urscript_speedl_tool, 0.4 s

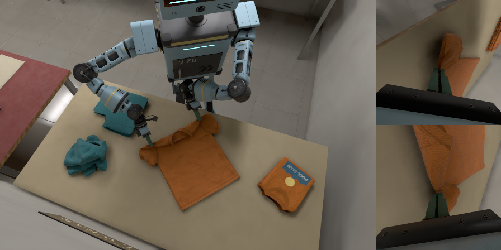R -245 1196 491, 31 77 -56, 37 -64 -67, 3. L 32 1195 652, 32 77 -56, 38 -64 -66, 3. Base. Camera 1239, -3 89 45, 100 3 0

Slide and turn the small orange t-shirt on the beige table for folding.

speedl(in_tool([-0.001, -0.052, 0.005, 0.00, 0.00, 0.00]), a=5) # right
rq_move(253) # right
speedl(in_tool([0.000, -0.054, 0.004, 0.00, 0.00, 0.00]), a=5) # left
rq_move(251) # left
set_base([0.000, 0.000, 0.000])
